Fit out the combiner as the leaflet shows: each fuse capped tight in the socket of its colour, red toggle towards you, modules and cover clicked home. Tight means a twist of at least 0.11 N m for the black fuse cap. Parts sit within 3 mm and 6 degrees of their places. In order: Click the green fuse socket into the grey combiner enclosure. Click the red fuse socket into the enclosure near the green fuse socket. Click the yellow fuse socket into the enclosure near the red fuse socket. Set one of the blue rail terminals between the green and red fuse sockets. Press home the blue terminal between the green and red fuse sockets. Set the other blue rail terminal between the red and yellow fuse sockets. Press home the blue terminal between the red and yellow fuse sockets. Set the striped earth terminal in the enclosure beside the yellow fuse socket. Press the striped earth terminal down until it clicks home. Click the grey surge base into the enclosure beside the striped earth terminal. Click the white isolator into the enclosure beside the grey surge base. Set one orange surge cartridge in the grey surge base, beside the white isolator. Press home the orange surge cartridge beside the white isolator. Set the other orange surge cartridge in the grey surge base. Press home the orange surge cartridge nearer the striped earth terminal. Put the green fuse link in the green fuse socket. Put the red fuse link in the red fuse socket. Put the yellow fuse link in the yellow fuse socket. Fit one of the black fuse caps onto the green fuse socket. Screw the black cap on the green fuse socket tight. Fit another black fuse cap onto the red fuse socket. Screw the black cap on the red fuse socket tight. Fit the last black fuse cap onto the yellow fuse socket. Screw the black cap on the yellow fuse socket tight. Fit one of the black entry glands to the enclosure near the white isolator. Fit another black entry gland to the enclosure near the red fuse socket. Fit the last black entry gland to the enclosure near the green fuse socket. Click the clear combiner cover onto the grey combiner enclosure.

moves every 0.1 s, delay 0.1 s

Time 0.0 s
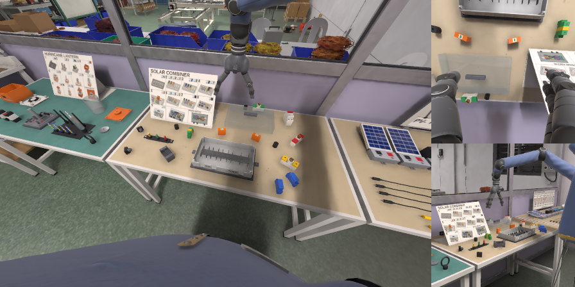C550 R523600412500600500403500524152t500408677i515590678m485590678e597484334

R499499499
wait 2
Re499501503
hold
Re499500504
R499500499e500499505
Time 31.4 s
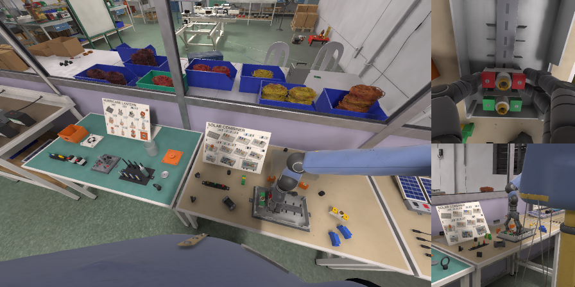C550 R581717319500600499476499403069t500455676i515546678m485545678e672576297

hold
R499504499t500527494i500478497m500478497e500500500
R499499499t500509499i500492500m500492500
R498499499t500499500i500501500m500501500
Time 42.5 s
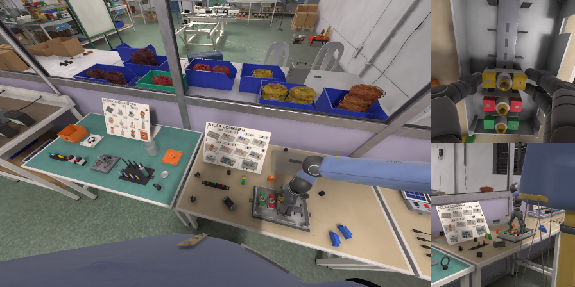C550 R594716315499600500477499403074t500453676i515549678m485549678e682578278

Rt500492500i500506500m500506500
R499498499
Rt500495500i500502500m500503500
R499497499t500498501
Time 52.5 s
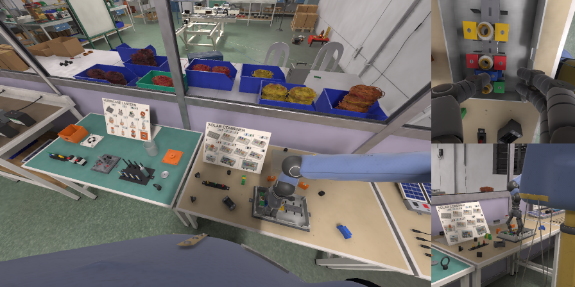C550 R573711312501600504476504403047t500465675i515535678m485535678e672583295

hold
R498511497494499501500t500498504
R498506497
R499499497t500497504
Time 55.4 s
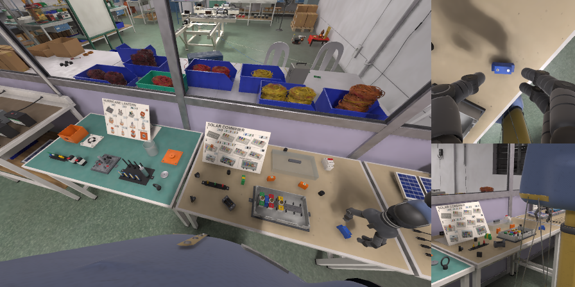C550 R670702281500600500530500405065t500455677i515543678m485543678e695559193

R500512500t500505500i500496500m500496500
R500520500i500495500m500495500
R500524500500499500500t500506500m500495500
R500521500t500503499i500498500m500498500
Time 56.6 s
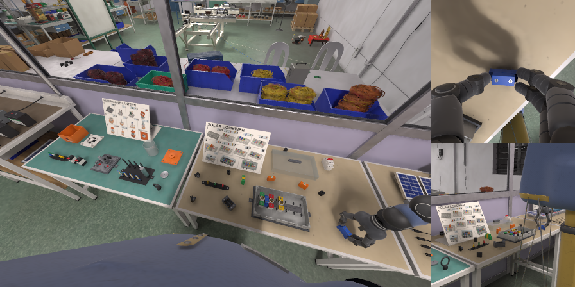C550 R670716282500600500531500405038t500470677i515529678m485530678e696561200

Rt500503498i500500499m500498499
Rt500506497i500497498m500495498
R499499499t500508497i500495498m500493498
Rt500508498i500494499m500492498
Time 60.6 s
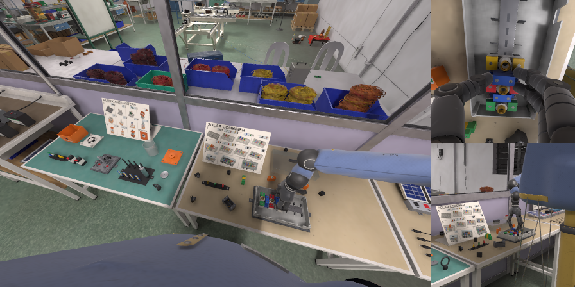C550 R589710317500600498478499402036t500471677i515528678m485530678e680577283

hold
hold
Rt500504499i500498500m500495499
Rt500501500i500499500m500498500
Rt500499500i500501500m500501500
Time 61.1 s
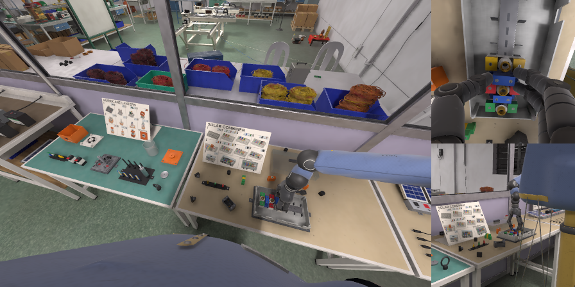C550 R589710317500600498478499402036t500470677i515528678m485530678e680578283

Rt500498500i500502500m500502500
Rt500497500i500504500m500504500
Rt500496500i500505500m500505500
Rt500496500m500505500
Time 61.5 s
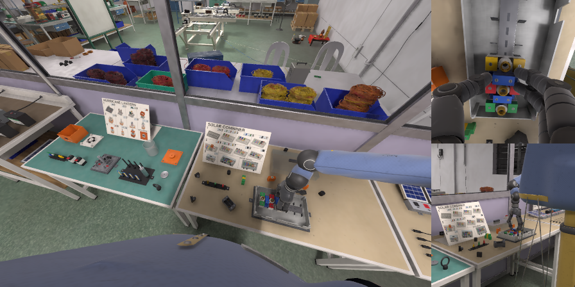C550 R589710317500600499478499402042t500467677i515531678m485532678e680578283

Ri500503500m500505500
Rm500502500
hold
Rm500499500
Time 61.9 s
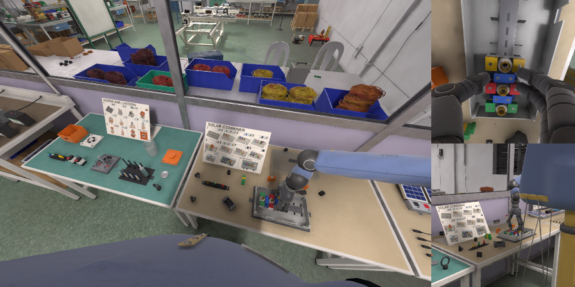C550 R589710317500600499478499402049t500464677i515534678m485537678e680578283

hold
hold
R498494497e502495498
R496490493
R493491485m500499500
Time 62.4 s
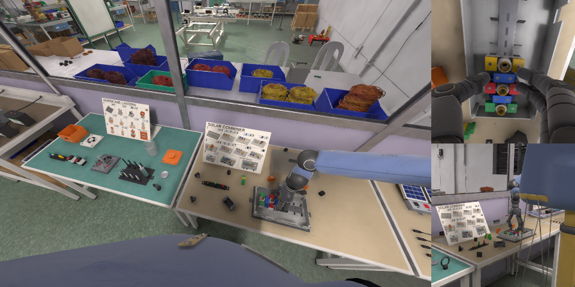C550 R588709316500600499478499402049t500464677i515534678m485536678e680576283

R491496479501501500500
R492501481m500499500
R495505486
R497507493
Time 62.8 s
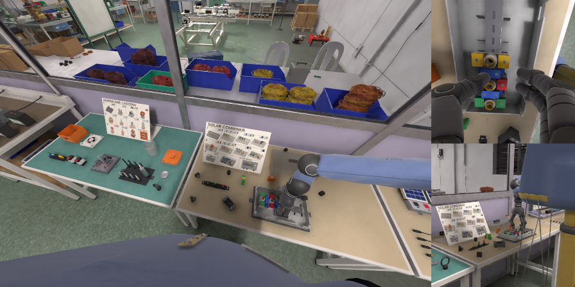C550 R586708309500600500477500403048t500464677i515534678m485535678e680579281

R498508497
R499510498
R499512498
R499511498
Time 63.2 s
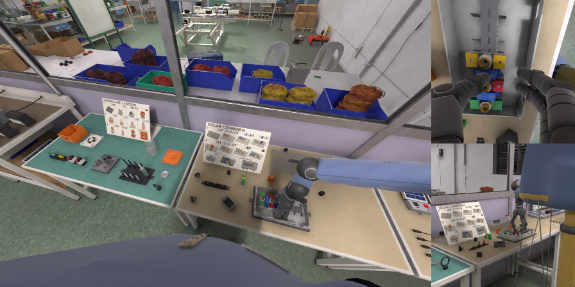C550 R586710308501600502477502403047t500465676i515534678m485535678e681580281

hold
hold
R499504498t500498502
R498497498t500497502e499494504
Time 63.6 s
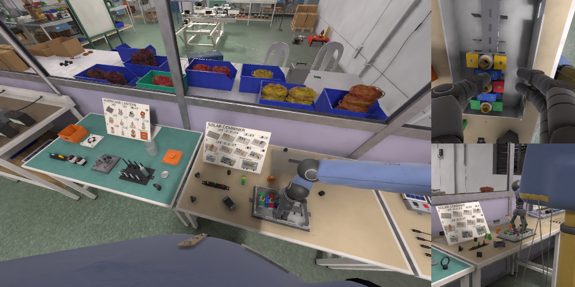C550 R586710308501600503477503403047t500465675i515534678m485535678e681580281

R497483501
R494470507t500494501i500505500m500504500
R482475521t500492500i500509500m500508500
R470487535
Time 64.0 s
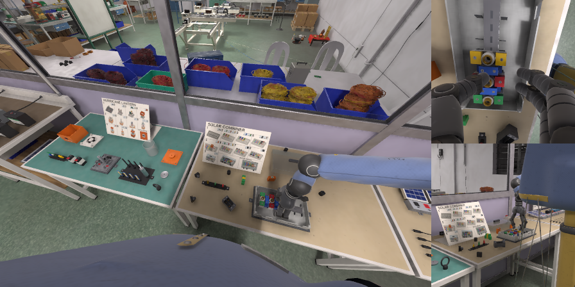C550 R583702310500600500477500403053t500461677i515536678m485537678e678575287

R464497541t500496499e468500549
R463500543e468500546
R464501543
R465500541501499500500
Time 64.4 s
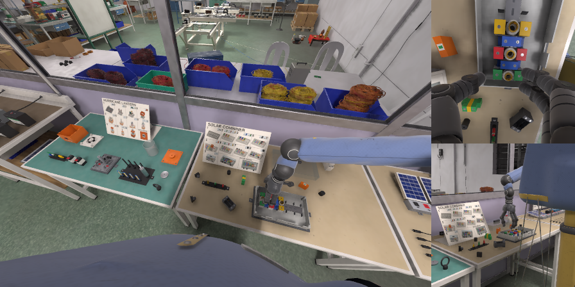C550 R568701328500600499477499403065t500455677i515543678m485542678e663575307

R464500541
R465501541
R468501536e470501528
R473500530
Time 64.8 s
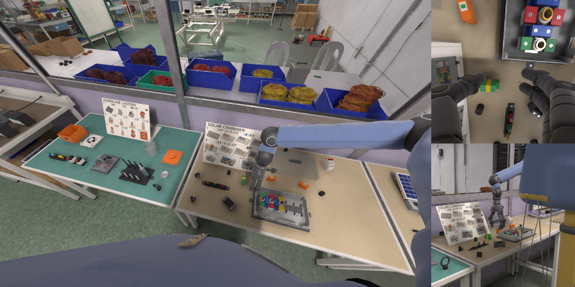C550 R553702346500600499478499402065t500455676i515543678m485543678e648577323

R482499521
R489499512
R495499504
hold
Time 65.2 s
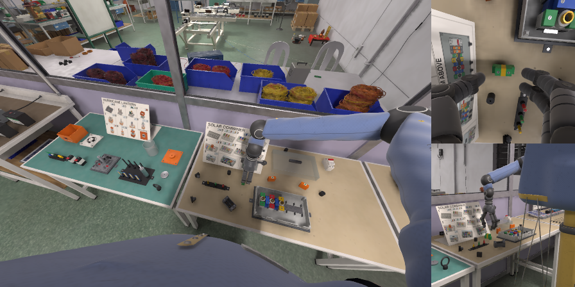C550 R547702354500600499478499402065t500455676i515543678m485543678e643577327

hold
hold
R498506499
R498513499t500504500i500496500m500496500
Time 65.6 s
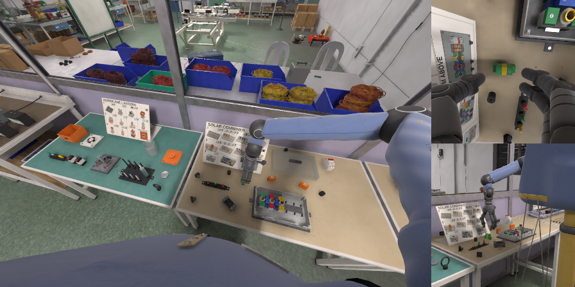C550 R546702355500600500478500402065t500455676i515543678m485543678e642578327

R498521498501499500500t500505500i500495500m500495500
R498525498t500505500m500495500
R499523498t500502500i500498500m500498500
R499515499t500505499i500496499m500496499
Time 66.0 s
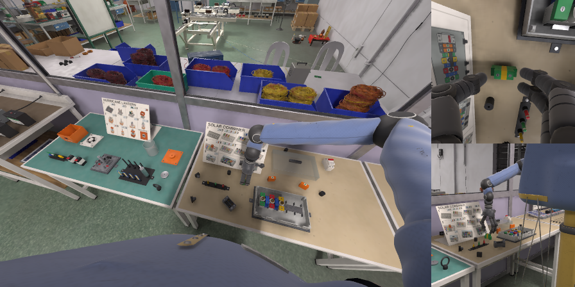C550 R546713354500600500479500402056t500460677i515539678m485538678e641584326

R499507499t500502500i500498500m500498500
Rt500505499i500496499m500496499
Rt500499500i500501500m500501500
Rt500503500i500497500m500496500
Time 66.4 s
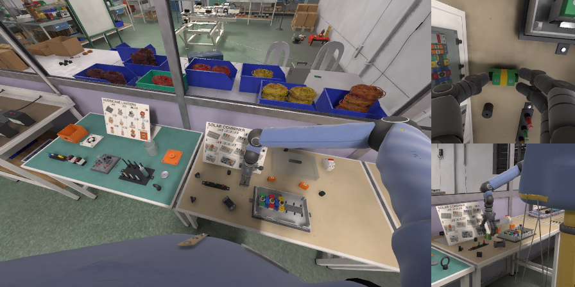C550 R546716354500600500479500402049t500464676i515536677m485535678e641586326

Rt500510501i500489501m500489501
Ri500489501
Rt500501500i500499500m500499500
Rt500503498i500499498m500498498
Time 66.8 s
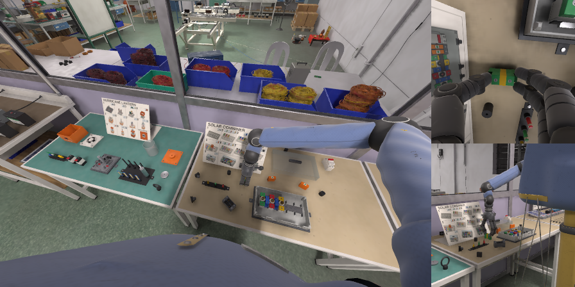C550 R546715354500600500479500402040t500468677i515531679m485530679e641586326

Rt500506497i500496497m500495497
Rt500508498i500494499m500493498
Ri500494499
Ri500493499
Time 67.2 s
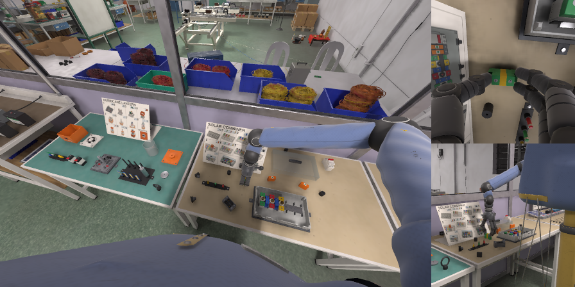C550 R546716354500600500479500402039t500469676i515531678m485531678e641586326

Rt500508498m500492498
hold
hold
R499492500
R499483499
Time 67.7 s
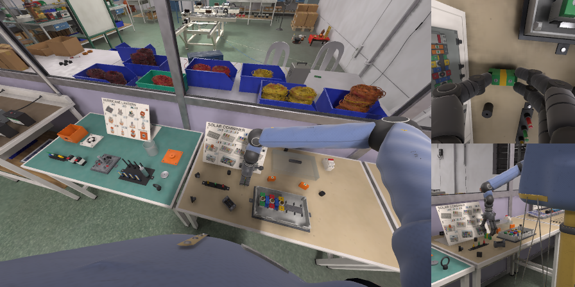C550 R546715354500600500479500402039t500469676i515531678m485531678e641585326

R502469497e507478500
R508458492
R523460482
R537471471499500499500
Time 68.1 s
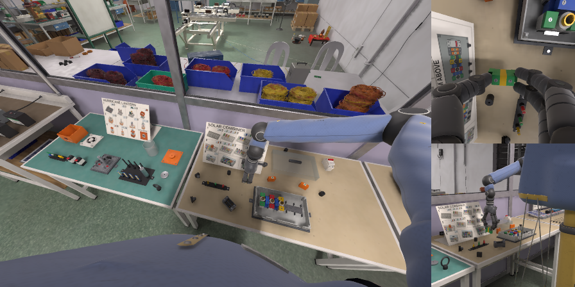C550 R552700350500600501479501402039t500469676i515531678m485531678e649575322

R545484464
R548494462e543491456
R548499462498501499500
R548499462
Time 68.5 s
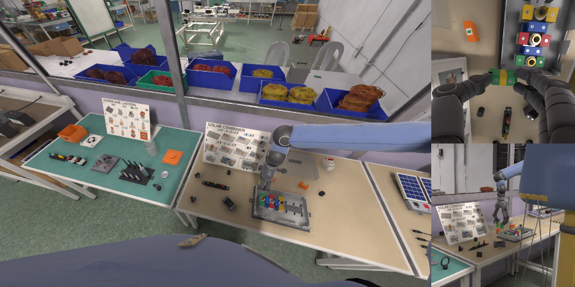C550 R572696335501600500479500402039t500469676i515531678m485531678e667570305

R548499462
R547500462499501499500e537494442
R543502465e531494445
R537504471e524497450
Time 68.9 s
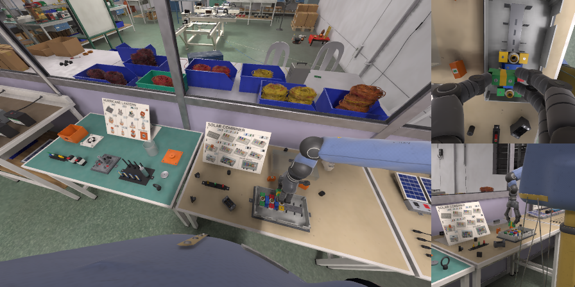C550 R593696319501600499478500403039t500469676i515531678m485531678e683568280

R525506480499500500500
R512508490
R504505496499500499500
hold
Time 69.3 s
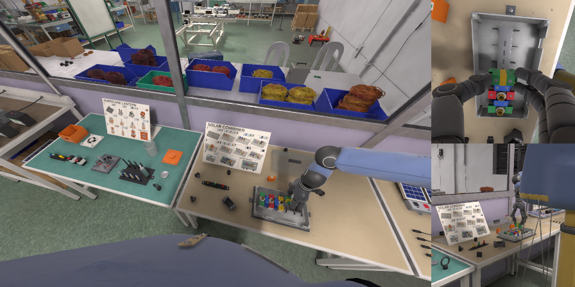C550 R601700314501600498478498403039t500469676i515531678m485531678e687569271

hold
hold
R498505499
R498512499
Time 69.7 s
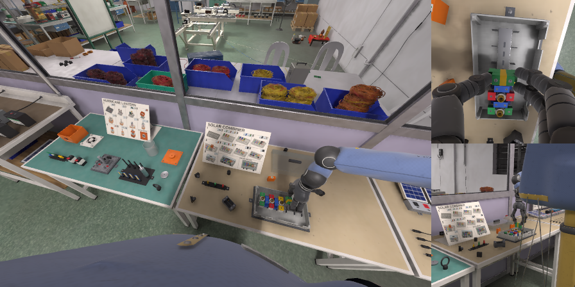C550 R601701313502600498478498403039t500469676i515531678m485531678e687569271

R499517499
R499518498
R499515499
R499511499
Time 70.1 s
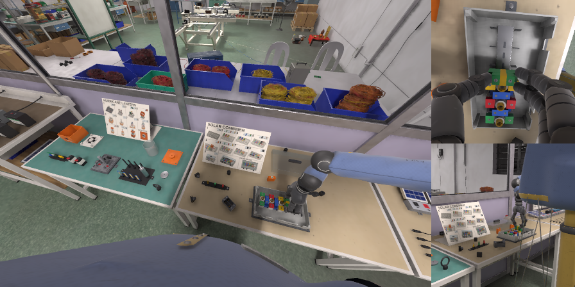C550 R601709313502600498478498403039t500469676i515531678m485531678e685574272

R499505499
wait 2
Rt500506499i500495499m500494499
Rt500502500i500498500m500498500
Rt500499500i500501500m500501500
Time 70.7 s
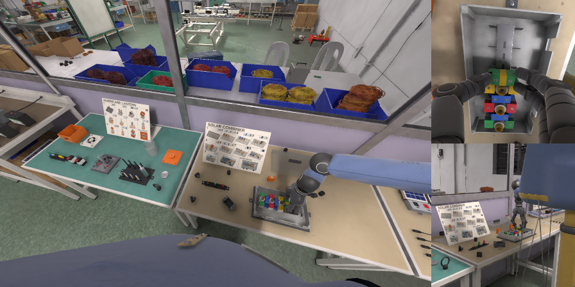C550 R601710313502600498478498403039t500469676i515531678m485531678e685575272

Rt500498500i500502500m500502500
Rt500497500i500504500m500504500
Ri500503500
hold
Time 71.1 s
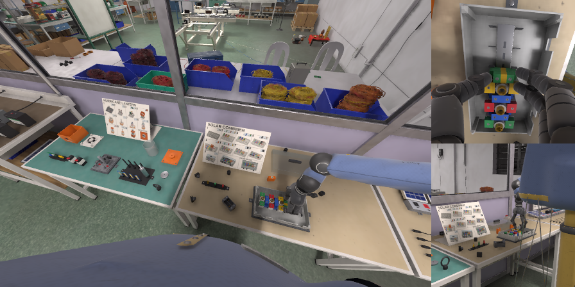C550 R601710313502600498478498403044t500467676i515533678m485533678e685575272

hold
hold
Rm500501500
hold
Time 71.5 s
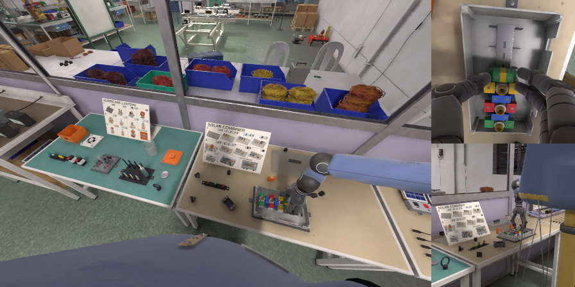C550 R601710313502600498478498403046t500466676i515534678m485534678e685575272

hold
R498494498m500501500
R497490494500501500500
R494491485501501500500t500499500e505496490
R493496478502501501500m500499500e506499484
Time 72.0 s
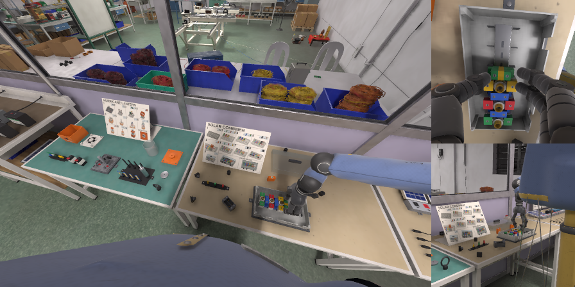C550 R600708310501600498477499403047t500466676i515534678m485535678e686574270

R494501481t500499500
R495505487t500499500
R497507494
R498508498
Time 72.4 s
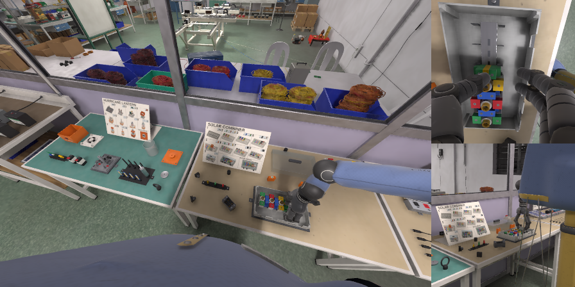C550 R598709305501600500476500403047t500465676i515535678m485534678e687575267

R499509498
R499511498t500498501
R499510498
Rt500497503
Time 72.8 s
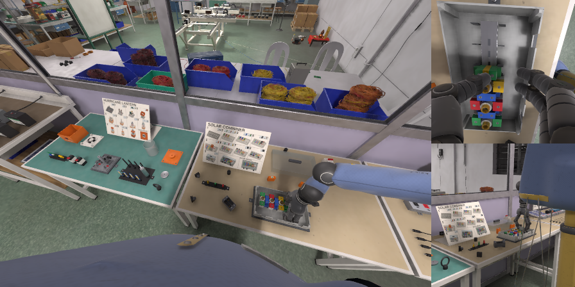C550 R598710305501600503476503403046t500466675i515535678m485534678e688576267

Rt500496503
hold
Rt500495503
R499503498
R498495498t500489504i500504500m500504500
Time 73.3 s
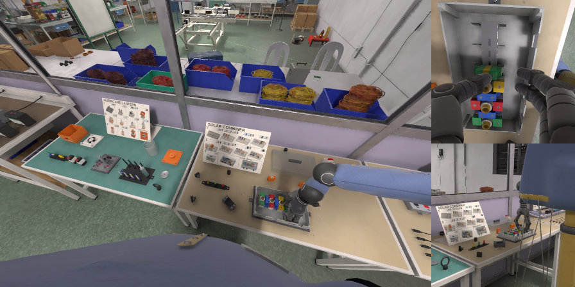C550 R598710305501600503476503403046t500466676i515535678m485534678e688576266

R494481501496499501500t500479502i500513500m500513500
R486469504498498501500t500474500i500520500m500521500e497484512
R467476506499492500500t500480498i500522500m500523500e487491535
R449491508499486499500t500490498e473506558
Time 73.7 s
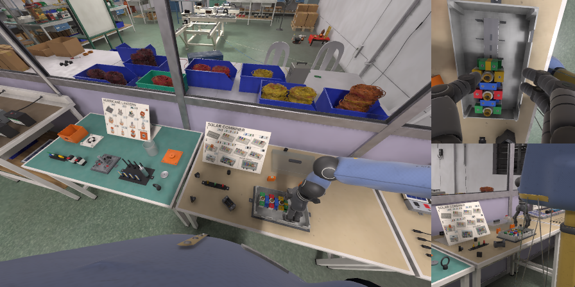C550 R591701306500600501482501402090t500440678i515552679m485552679e684572274

R441500510499482499500e464514566
R441502510499479500500e459515562
R442503509500477500500e457514558
R442503508500475500500e455513555
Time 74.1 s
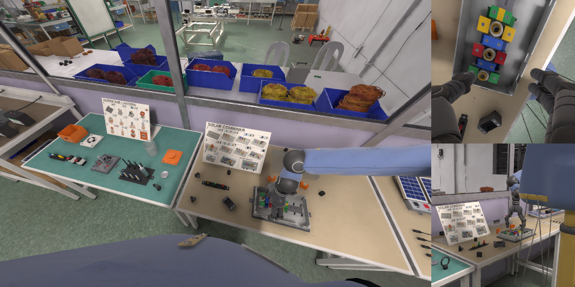C550 R566702310501600500513500401100t500438676i515560678m485560678e666578304

R442502508500475500500e451513551
R442502509500475500500e449512547
R441502509500476501500e447511542
R443502509500479501500e447507538
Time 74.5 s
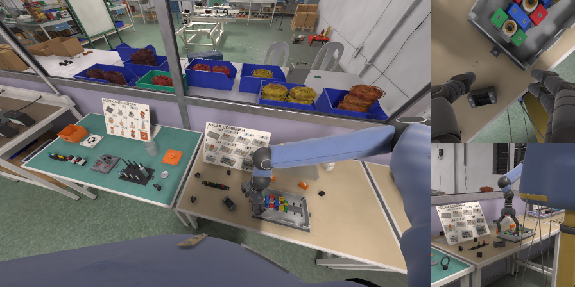C550 R541704314501600500549500413100t500438676i515560678m485561678e641584327

R449502507500483500500e446492539
R458502506500488500500e453487532
R470500505501493501500e472493517
R482500502500496501500
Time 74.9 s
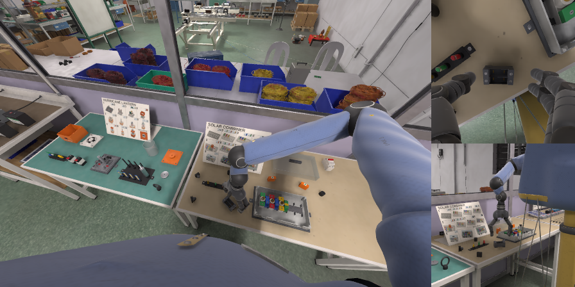C550 R523705317501600500565500424100t500438676i515560678m485561678e620581340

R492499500
hold
hold
hold
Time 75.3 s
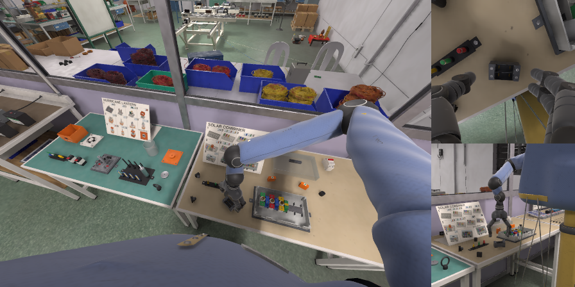C550 R520705317500600500566500425100t500438676i515560678m485561678e618581341

R498505499
R498512497t500506500i500497500m500496500
R499521496501500500500i500496500
R499526496i500496500m500495500
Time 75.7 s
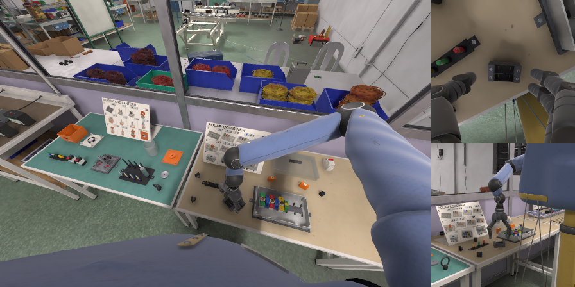C550 R520710316500600500566500425094t500442676i515558678m485558678e618586340

R499522498t500501500i500499500m500499500
R499515499t500511500i500491500m500491500
R499507499t500499500i500499500m500499500
Rt500511499i500489499m500489499
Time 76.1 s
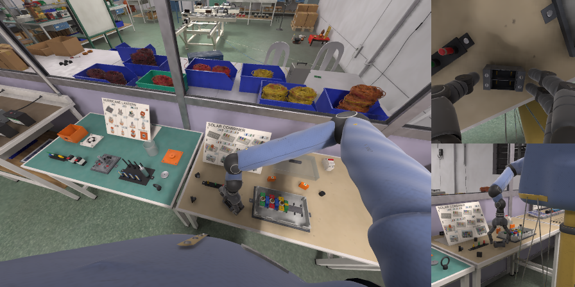C550 R520718316500600500566500425082t500448677i515552678m485552678e618592339

Rt500496500i500502500m500502500
Rt500503500i500497500m500497500
Rt500505500i500495500m500495500
Rt500511500i500489500m500489500
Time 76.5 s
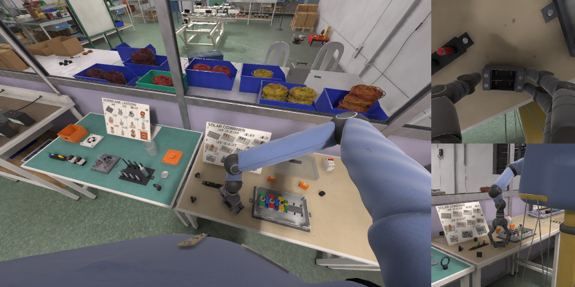C550 R520718316500600500566500425077t500450676i515549678m485549678e618592339

Rt500508499i500494499m500494499
Rt500519497i500486498m500486498
Rt500532491i500476495m500476495
Rt500535491i500474495m500474495
Rt500536490i500471494m500471494
hold
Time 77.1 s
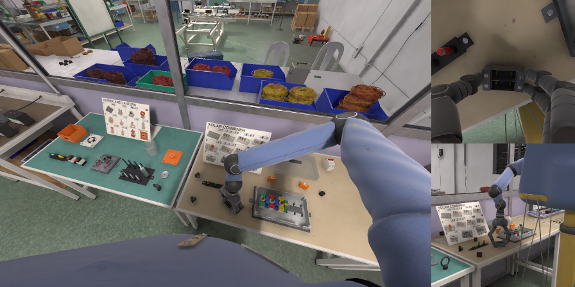C550 R520718316500600500566500425070t500454676i515546678m485546678e618592339

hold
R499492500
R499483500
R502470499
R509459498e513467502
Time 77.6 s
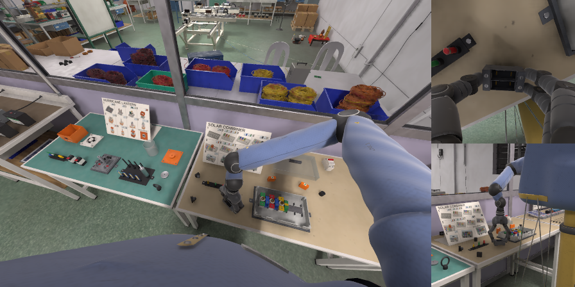C550 R521711316500600501566501425069t500454676i515546678m485546678e619587340

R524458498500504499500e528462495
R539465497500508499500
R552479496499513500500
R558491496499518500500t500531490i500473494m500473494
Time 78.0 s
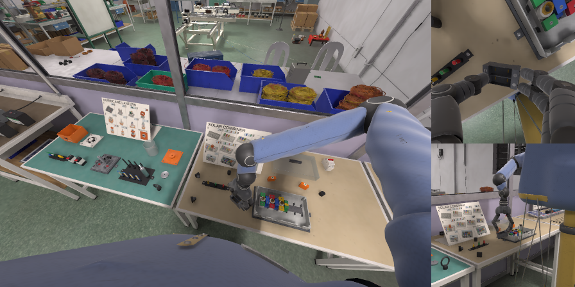C550 R537697315500600501557501418018t500483669i515524674m485524674e637573332

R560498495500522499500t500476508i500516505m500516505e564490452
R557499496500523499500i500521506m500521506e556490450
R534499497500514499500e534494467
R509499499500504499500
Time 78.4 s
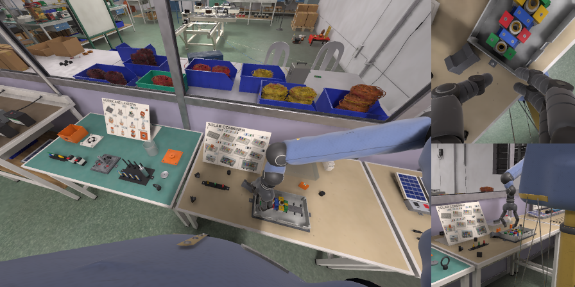C550 R559696314500600501531501405052t500462676i515537678m485537678e658570314

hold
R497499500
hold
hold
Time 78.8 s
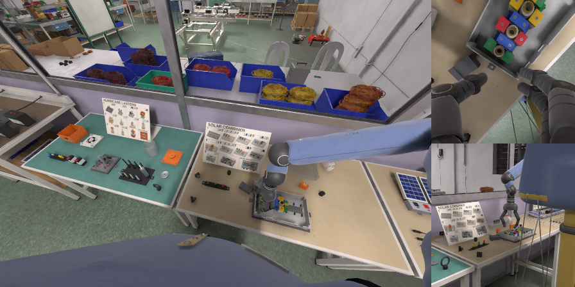C550 R560696314501600500531500405057t500460677i515539678m485539678e658570314

hold
R496501504501503498500t500499500i500501500m500501500
R493503509501507496500t500498500i500502500m500502500
R490505514501513492500e471511525
